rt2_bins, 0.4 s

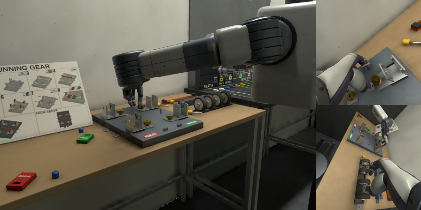R 395 -289 991, 1 0 -100, 47 88 0, 36, tips 15 21 124, 24 73 125, 6 72 125, -10 40 66, -22 39 60. L 676 91 876, 0 0 -100, -99 15 0, 44, tips 10 -13 124, 23 -72 125, 6 -72 125, -10 -40 66, -22 -39 60. Base. Camera -167 830 1164, 66 -70 -25, -73 -68 -2

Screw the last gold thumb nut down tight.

0 128 128 128 128 128 128 159 128 128 128 128 128 128 128 128 128 128 128 128 128 128 128 129 114 128 128 128 128 179 131 124 128 128 128 128 128 128 128 128 128 128 128 128 128 128 128 128
